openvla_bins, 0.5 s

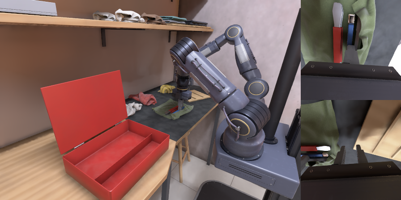R 255 -35 1204, 5 94 32, 61 -29 74, 28. L 187 52 1065, -3 92 38, 76 27 -59, 0. Base. Camera 471, 2 -93 -38

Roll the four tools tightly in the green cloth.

128 128 128 128 128 128 65 129 128 127 128 128 128 0 128 128 128
